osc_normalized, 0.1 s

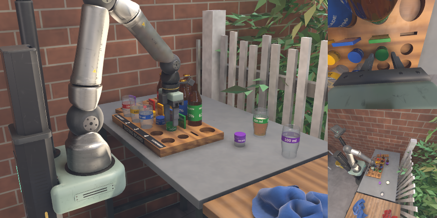R 387 47 69, -1 0 -100, 0 -100 0, 50. Base. Camera -235 -1000 522, 47 83 -32, 86 -50 -3

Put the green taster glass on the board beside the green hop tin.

[0.039, -0.051, 0.070, 0.000, -0.002, -0.014, 0.08, 0.000, 0.000, 0.000]
